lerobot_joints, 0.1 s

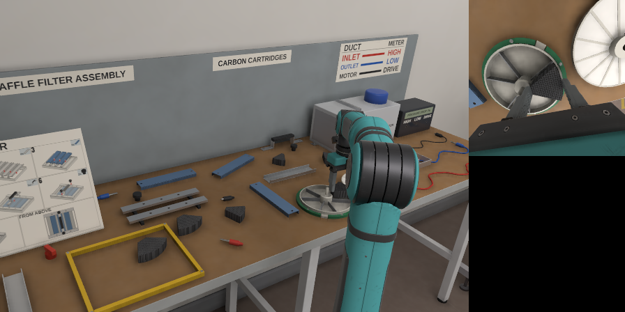R joints 60 1 104 0 74 146, 357 -521 55, -1 0 -100, -44 -90 1, 60. Base. Camera -129 664 743, 56 -70 -44, -77 -64 4
{"j1.pos": 60.2, "j2.pos": 1.1, "j3.pos": 104.5, "j4.pos": -0.4, "j5.pos": 74.4, "j6.pos": 145.8, "grip.pos": 55, "forward.pos": 0.0, "left.pos": 0.0, "turn_left.pos": 0.0}

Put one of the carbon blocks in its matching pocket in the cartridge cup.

{"j1.pos": 60.2, "j2.pos": 1.2, "j3.pos": 105.1, "j4.pos": -0.4, "j5.pos": 73.6, "j6.pos": 145.9, "grip.pos": 46, "forward.pos": 0.1, "left.pos": 0.2, "turn_left.pos": 0.0}
